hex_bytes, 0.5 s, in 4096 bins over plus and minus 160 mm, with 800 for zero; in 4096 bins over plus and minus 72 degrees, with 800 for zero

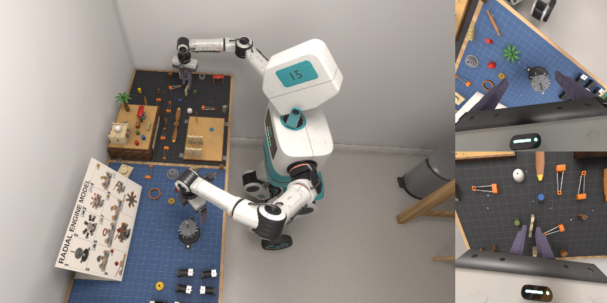R -181 1236 1220, 0 100 0, -97 0 25, 24. L -94 1146 433, 0 100 0, 66 0 -75, 128. Base. Camera 1314, 4 85 53, 100 -4 0

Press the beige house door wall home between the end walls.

80E807A6A800800800CF2800800800800800800000800800800
